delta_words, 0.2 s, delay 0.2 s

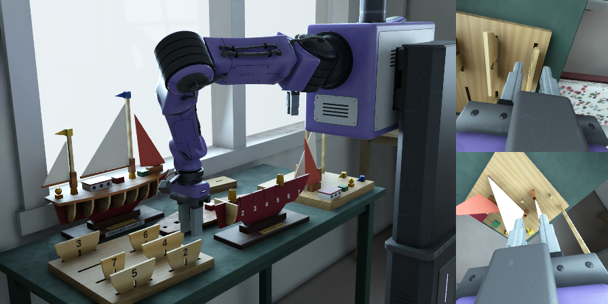R 226 317 1871, 0 100 0, -23 0 97, 24. L -99 491 1209, 0 100 0, 71 0 -70, 30. Base. Camera 598, 0 24 97, 100 2 0

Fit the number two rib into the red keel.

R right 0 tipaway 0 L right 4 down 37 near 1 B500500500
